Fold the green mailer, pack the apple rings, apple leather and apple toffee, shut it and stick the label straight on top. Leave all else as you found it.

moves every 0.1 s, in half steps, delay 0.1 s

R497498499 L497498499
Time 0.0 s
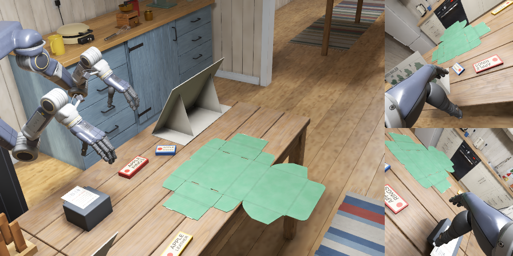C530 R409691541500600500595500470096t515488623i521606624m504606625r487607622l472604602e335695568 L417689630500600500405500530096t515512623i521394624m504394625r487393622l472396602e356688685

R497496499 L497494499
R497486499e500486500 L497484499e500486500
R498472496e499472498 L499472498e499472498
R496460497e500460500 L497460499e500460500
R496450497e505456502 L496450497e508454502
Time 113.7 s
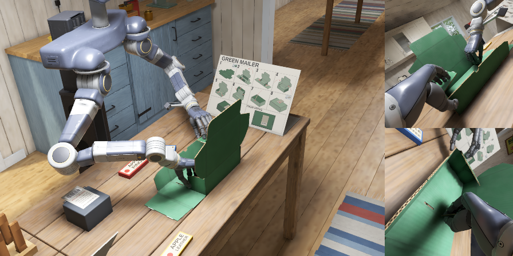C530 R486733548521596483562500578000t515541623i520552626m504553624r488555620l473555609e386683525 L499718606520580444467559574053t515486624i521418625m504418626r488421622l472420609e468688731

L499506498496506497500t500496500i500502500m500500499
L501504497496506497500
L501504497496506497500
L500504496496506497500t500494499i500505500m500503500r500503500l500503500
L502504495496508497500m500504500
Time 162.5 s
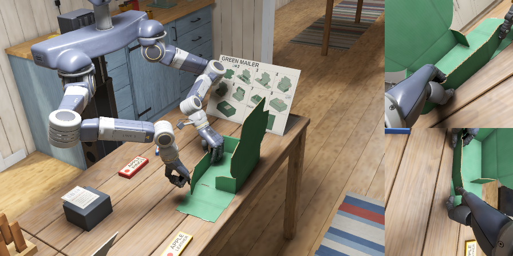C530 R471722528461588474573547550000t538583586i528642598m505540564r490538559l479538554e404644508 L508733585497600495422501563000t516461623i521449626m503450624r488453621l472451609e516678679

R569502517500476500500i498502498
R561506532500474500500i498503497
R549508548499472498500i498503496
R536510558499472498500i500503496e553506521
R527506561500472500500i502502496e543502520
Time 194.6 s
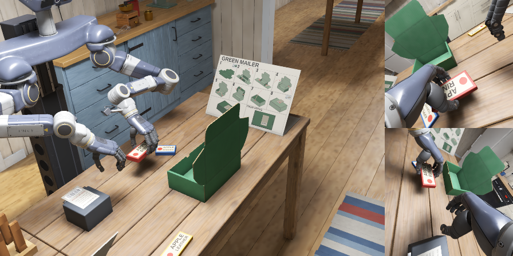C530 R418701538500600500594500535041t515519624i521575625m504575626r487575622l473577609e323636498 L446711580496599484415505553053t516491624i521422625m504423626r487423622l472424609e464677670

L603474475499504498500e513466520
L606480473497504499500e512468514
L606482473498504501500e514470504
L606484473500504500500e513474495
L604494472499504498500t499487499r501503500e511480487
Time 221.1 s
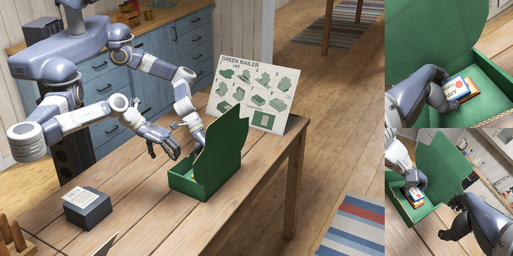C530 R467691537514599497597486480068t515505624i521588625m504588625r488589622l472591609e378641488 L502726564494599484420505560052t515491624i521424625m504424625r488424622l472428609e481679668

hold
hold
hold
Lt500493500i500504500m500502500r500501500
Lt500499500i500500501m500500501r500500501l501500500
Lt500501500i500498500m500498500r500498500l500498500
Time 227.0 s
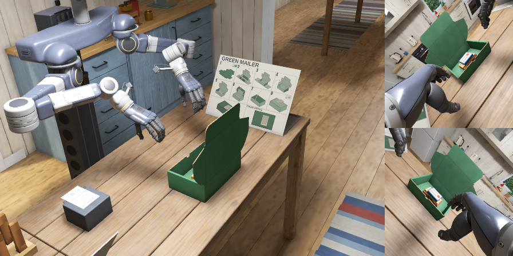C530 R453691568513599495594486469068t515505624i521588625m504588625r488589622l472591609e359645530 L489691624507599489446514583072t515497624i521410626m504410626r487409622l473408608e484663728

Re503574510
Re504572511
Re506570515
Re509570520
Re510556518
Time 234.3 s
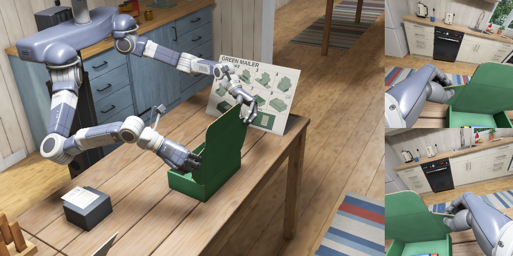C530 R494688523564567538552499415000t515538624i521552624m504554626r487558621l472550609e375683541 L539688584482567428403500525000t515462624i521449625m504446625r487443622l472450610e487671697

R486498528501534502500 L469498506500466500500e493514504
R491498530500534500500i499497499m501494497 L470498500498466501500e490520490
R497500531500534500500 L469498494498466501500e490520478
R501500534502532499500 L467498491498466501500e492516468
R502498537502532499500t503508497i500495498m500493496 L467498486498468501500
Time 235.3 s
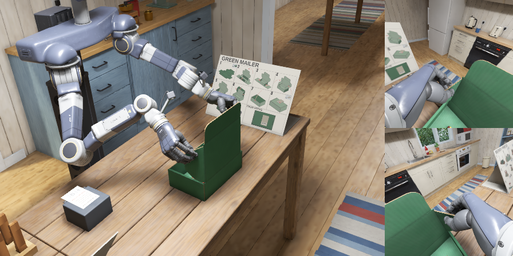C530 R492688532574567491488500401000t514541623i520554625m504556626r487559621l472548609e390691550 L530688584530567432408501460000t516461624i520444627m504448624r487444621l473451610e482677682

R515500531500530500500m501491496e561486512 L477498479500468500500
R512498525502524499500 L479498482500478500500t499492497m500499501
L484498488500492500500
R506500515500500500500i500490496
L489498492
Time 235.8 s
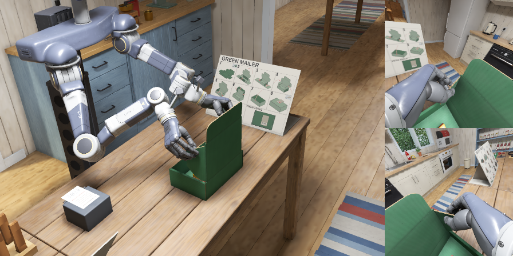C530 R493687535571567478470500405000t515542623i520555626m504556626r487559621l472548609e399689552 L528688582543567439418501443001t517460624i520442627m504447625r487444621l473451610e480675673

Ri500491496m501490495l500504501 Lt497493498i500515495
R506500511t502504498
Ri499490496 Lt497494498m500502499
R509498516500498500500m500491496 L492500493499510503500
R511498519500500500500t501504499 L493498495498516501500
R513498523 L494498494500518500500
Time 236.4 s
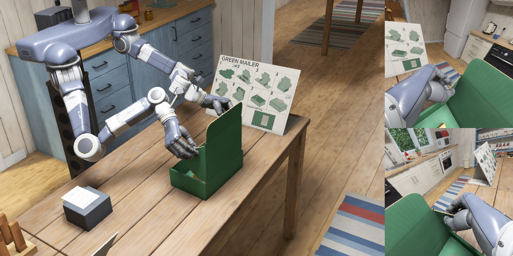C530 R493688535571567477469500405000t515542623i521556626m504556626r487558621l471547608e400689552 L528688582541567438416500445001t517460624i522441628m504447625r487444621l473451610e480675675

R514498522500500500500i500491497 L494498494500518500500
R513500520r501499500 L493498492498518501500
R510500518500500500500l502500500 L495500496500516500500
R511498519500502500500i499490496m500497498 L495500496500516500500
R511498519t498506498m500497499 L494498497500516500500e507498517
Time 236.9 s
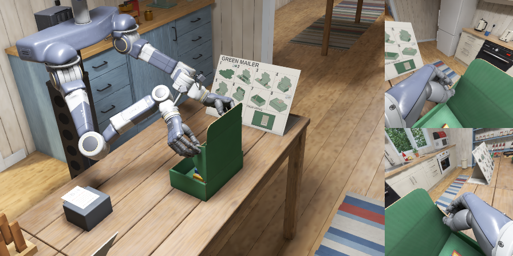C530 R495687538570567474465500406000t518539624i521557626m504552625r488557621l472551609e404688553 L529688582533567434410501456001t517461624i522442627m504448624r487444621l473451610e481676679

R509500516500498500500 Lt496493498i499515495m501500500
hold
L491498491
hold
R501502513499494498500t497507497 L488502495
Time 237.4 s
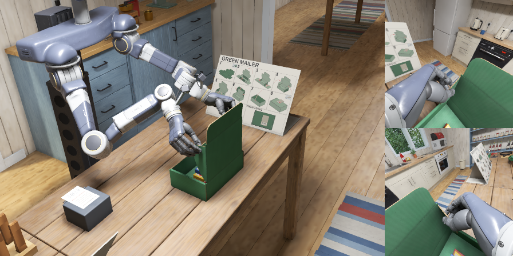C530 R496687539569567473464500407001t517539624i520557626m504552625r488557621l472550609e405688554 L529688582531567433409501459001t517461624i522442628m505447624r487444621l473451610e482676681

R486510519495492496500 L475510505495502496500
R469518526492488490500e452530504 L462520514490498490500
R463526532491490489500 L456528520490500490500
R466532533491494489500 L455532522491502489500
R470538533492496490500 L459538521492504490500
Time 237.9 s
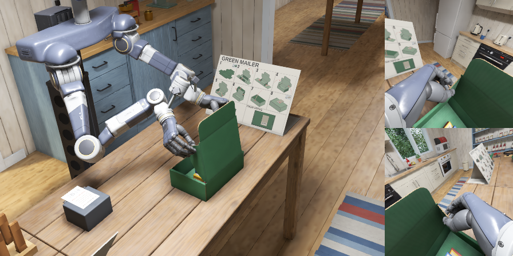C530 R489691543575559472467496406000t516539624i521557626m504552625r488557621l473550609e394696556 L523691587537560429410504456001t515461625i523442627m505447625r487444621l473451610e478684687

R472542532492496490500 L461542517492504490500e475536534
R474546531492498490500 L463548516494504489500e474534532
R476550527493498492500t497507498m500499500e454526525 L467552514494504489500t499493497m499501499e472536532
R479552523493496492500e454522523 L470554512492504490500e468534529
R484548520493496492500 L475548509493504492500
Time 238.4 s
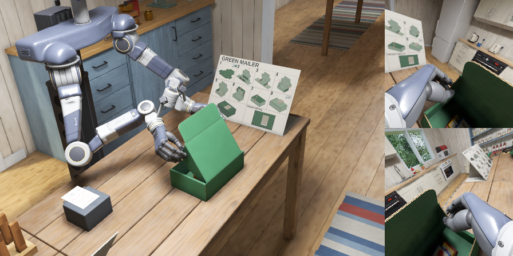C530 R481701549581549467467492406000t516539624i521556625m504551625r488557621l473550609e380704564 L516701593543549425411511456001t514462625i523443627m504448624r487444621l473451610e470694697

R492530514 L481530503
R500514509499498498500 L489514497t501492498i497514495
hold
hold
hold
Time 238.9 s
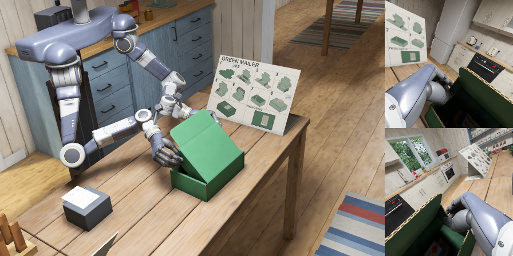C530 R479705550583544466466491406000t515539624i520556625m504551625r488557621l473550609e377706566 L514706595544546423411512456001t514463625i520444627m504448624r487444621l473451610e468696699

hold
Li500513495
Lt501496499i500506498
Lt500501500i499500500
L496504497t500502500i499499500m500498500r500498500l500498500
Lt500503500i499498500m500497500r500496500l500496500
L497504499500502500500t500504500i500497500m500495500r500495500l500495500
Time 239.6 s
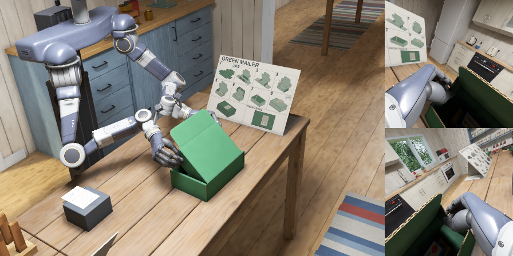C530 R479705550583544466466491406000t515539624i520556625m504551625r488557621l473550609e377706566 L514706595544546423411512456005t514464625i520441627m504447624r487443621l473450610e468696699

Lt500508500i500491498m500491501r500491500l500487501
L497502499t500509500i501487498m500488501r500491500l500483500
Li501490497m500490501
Ri500489496m500500499 Lt501503500i501496498m500493501l500493499
Li501503500m500495501
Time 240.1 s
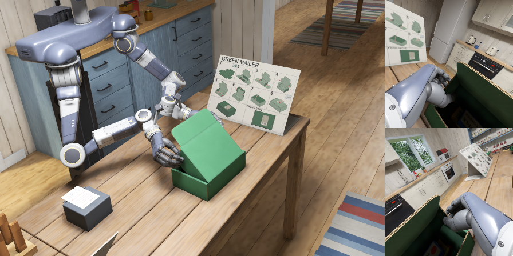C530 R479705551583544466467491406000t515539624i521555625m504552625r488557621l473550609e377706566 L513706594543546423410512457028t514473625i520428625m504434625r487433621l473432610e468697699

Li500505501
R500502504i499491497 L499498503i500506501m501500500
L499498503i500507500m500503500
L499500503m500503500
L489494509i500506499
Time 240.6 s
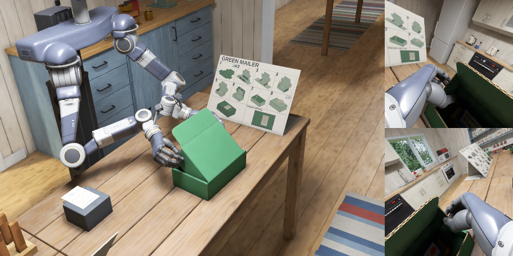C530 R479705551583544466467491406000t515539624i521554625m504552625r488557621l473550609e377706566 L514706595544546423411512457028t515474625i521430626m504431625r487432621l473430609e468697699

L470486521i500506499
L461480533
L462478544e484510536
L476476552i500505499e487504546
L498470563i500502499e489500554
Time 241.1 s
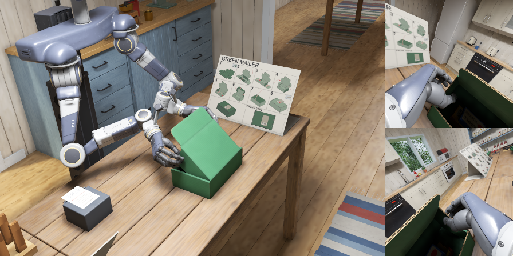C530 R479705551583545467467491406000t514539624i521554625m504552625r488557621l473550609e377705566 L506702603543546423410512457025t515474625i521436625m504432625r487432621l473430609e464699708

L508464564504502498500i500497500e493494557
L507462558508504498500e498486554
Rt500507497i499491496m500499500 L481462540515510494500e508480539
L444464519524516489500e519480517
L428466494531520485500i500499500e531478490
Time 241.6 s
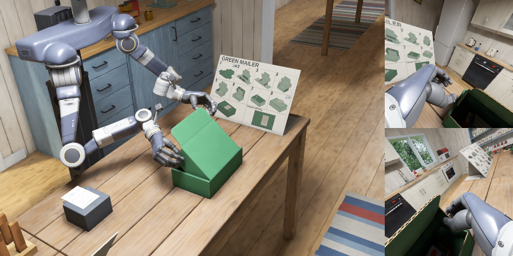C530 R479705551583545467467491406000t515539624i521554625m504552625r488557621l473550609e377706566 L504693617541551424409519464026t515474625i521434625m504432625r487432621l473430609e465696719

L431468474537524484500e544472464
L448470460539526483500e553464448
L468470451539526483500e557456439
L481470444539526483500e555448433
L484470442539526483500e549442432
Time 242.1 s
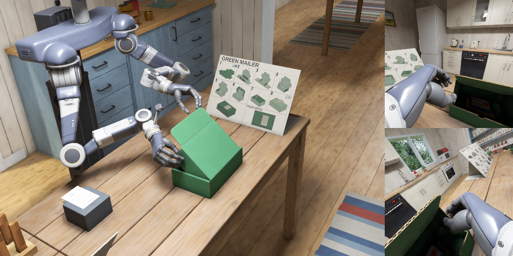C530 R480706551583545467467491406000t515538624i521553625m504552625r488557621l473550609e377706566 L490685608534570437409541496027t515474625i521433625m504432625r487432621l473430609e478685705

L484468442539526483500e545438432
L486468442537526484500e537434434
L501470436537526484500e530432438
Rt501508498 L519470428536524482500e524430441
L541472420534524483500e517430445
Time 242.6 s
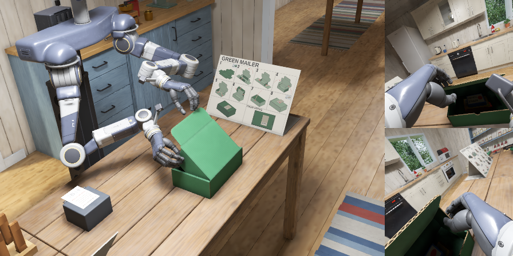C530 R480706551583545467467491406000t515538624i521553625m504552625r488557621l473550609e377706566 L488678591534584458420549534027t515474625i521433625m504432625r487432621l473430609e488667687

L557472413533524486500e510428444
L550480433524518489500
Rm500497499 L525490470t502497499
L505496497501502497500t502496499
L497498504t502494499
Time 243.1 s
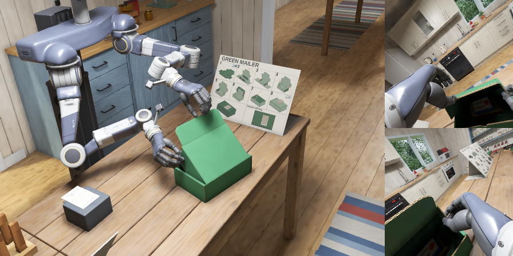C530 R480706551583545467467491406000t517537624i521554625m504551625r488557621l473550609e377706566 L498673576536589471431547555030t514477625i521433625m504432625r487432621l473430609e489656678

Rt498509497i499492497 Lt502495499m500501500l500501500
Rt499504499i500496499m500499500 L505502502498504501500t501497500i500504500m500505500r500504501l500505500
Rt500499500i501500500m500501500 L519506501500512500500t501498500m500505500
Rt500499500i500501500m500502500r500502500l500502500 L527510499500518500500i500505500m500505500r500505500l500505500
Rt499498500i500503500m500504500r500504500l500504500 L528514501500518500500i500505500m500505500r500506500l500505500
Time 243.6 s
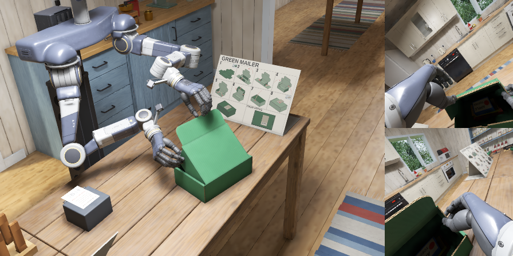C530 R480706551583545467467491406003t518534625i522555625m504551625r488557621l473550609e377706566 L500674576535588469435547560026t515477625i521436625m504437625r487435622l472435609e490657682

Rt499498499i500504500m500505500r500505500l500505500 L521516505500514500500i500505500m500505500r500506500l500505500
Rt498494499i500509500m500512500r500509500l499512500 L511516508499510498500i500505500m500506500r500505500l500505500
Rt498492498i500510500m500513500r500508500l500513500 L500518512t499497500i500501500m500501500r500506500l500505500
Rt497492499r500504500 L493518516500502500500t499488497i499504498m500502498
Rt498496499l501507500 L493516513t501474492i499512496m500506497r500501500l500501500
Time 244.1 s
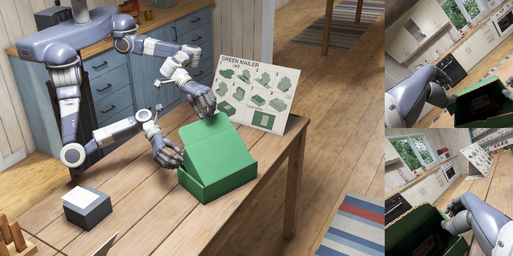C530 R480706551583545467467491406024t516526624i521565625m504565625r488567621l472565609e377706566 L503677577532588465441547566015t517473624i521442625m504443625r487444622l472442609e490660688

Rt499501500r499500501l500504500 Lt503465484i499518492m501510495l500499500e501500506
R497500499t500503500 L499504503t503472486i499515493m501509496
Rt500503501m500500501 Lt503478488i499515493r500505500l500505500
R496498500
R497498499
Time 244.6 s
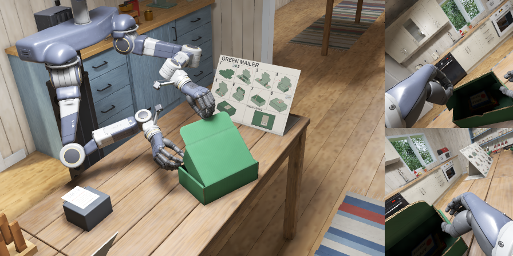C530 R479706551583545467467491406028t515524624i521567625m504567625r487568622l472570609e377706566 L502678578531588465441547566000t515455619i517449623m505447623r487447622l472445610e490659689

Rt500503500 Lt504479489m500507497r501507497
Lt504481490i503514493r501505497
Rt500504499 Lt504483491i502512494m500506497
Lt504485493i500510495m500505498
Rt500504499 Lt503490496i497506498m500504499r501504498
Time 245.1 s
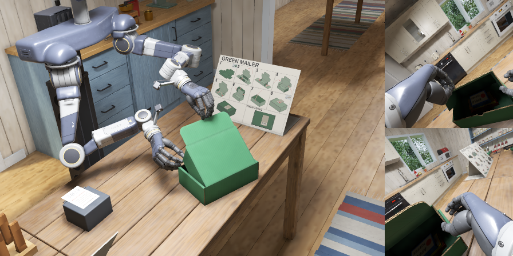C530 R479706551583545467467491406027t515525625i521567625m504567626r487568622l472570609e376706566 L502678578531588465442547566000t514455619i521450623m504448623r487450621l472448609e490659689

Re495508516 Lt503495498i500505498m500503499
Re489522543 Lt502500501i499502499m500501500r500499501
Rt500504499e486528561 Lt502506502i500500499m500499500r500498501
Re488526566 Lt502508503i500499500
Re490524565 Lt502504502i500502500m500502500l500502500
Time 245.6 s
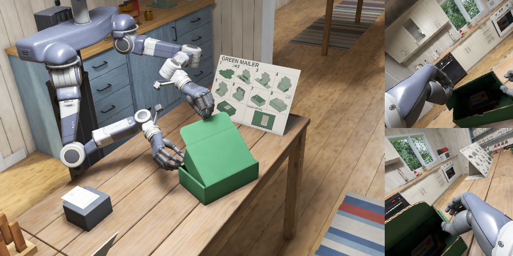C530 R479706551583545467467491406026t515526624i521567625m504567626r487568622l472570609e375709574 L502678578531588465441547566000t514456620i521448624m504448624r488451621l472448609e490659689

Re494520560
Re496514555
R496498502e498510547 Lm500501500r500499500
R488494511e493508545 Lm500501500l501501500
R476486527t499503500 Li500501500
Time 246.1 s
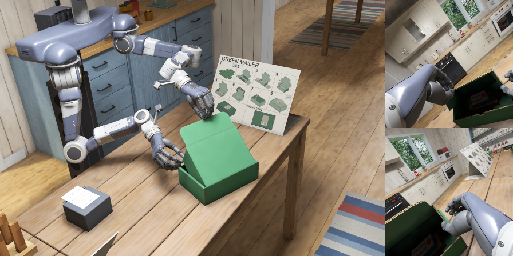C530 R479706551583545467467491406025t515527624i521567625m504567626r487568622l472570609e373715593 L502678578531588465441547566000t515461623i521449624m504448624r488450621l472450609e490659689

R465480535t500499500 Lr500499500
R459480537t500498501 Lt500498500m500501500
R450476525t500497500 Li500501500
R442472507500500500500t500498500 Lm500502500r500499500
R439468488498498501500t500499500 L498500501i500502499
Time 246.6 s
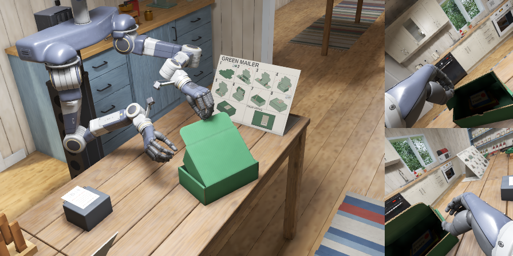C530 R468700558583546467467491406025t515527624i521567625m504567626r487568622l472570609e365713620 L502678578531588465441547566000t515461623i521449625m504448625r488448621l473451609e490659689

R439468477496494502500 Lt500498499i500503499m500503499
R455476472491486509500 Lt500499500i500501500m500502499r500499501
R478488473485474515500 Lt500501501m500501500
R498498476479464521500
R510504476475458525500 Lt501500500m500502500
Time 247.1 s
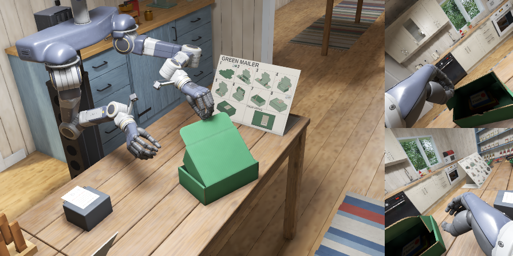C530 R457695553583549474480484404026t515526624i521567625m504567626r487568622l472570609e360709629 L502678578531588465441547566000t515461623i521450625m504449625r488447622l473451609e490659689

R515506478474456528500 Li500501500
R517506477473456529500
R518508479473454529500 Lt500501500
R519508480474454528500
R517506481474454528500 Li500500501
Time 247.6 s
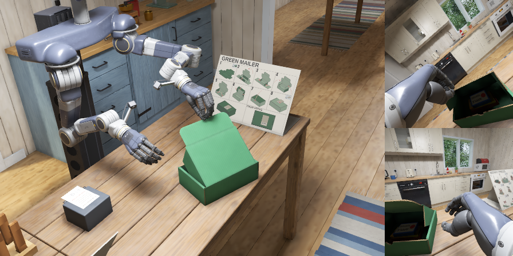C530 R461697547575566493526461411026t515526624i521567625m504567626r487568622l472570609e363713617 L502678578531588465441547566000t515462624i521450625m504450625r488447622l473451609e490659689

R517506481472454527500
R520506482472452527500 L501516506497506499500
R520508482473454529500 L503540514495514496500t500501501
R520508482473454529500 L502554520494518494500
R520508482474454528500 L497558520493516495500m500499500e485544547
